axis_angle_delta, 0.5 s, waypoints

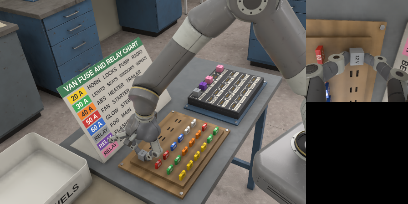R 484 327 30, 16 6 -99, 93 33 17, 21, tips 0 -24 175, 30 121 160, 0 20 177, -30 120 162. Camera -207 689 799, 69 -43 -58, -58 -81 -9

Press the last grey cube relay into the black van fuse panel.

position: 0.4 -0.3 3.5; rotation: -0.08 0.97 0.23 0.5; gripper: 0.6; thumb: 0.0 3.4 -1.8; index: 0.0 -1.5 1.0; middle: 0.0 -4.9 -3.1; ring: 0.0 -1.1 0.8
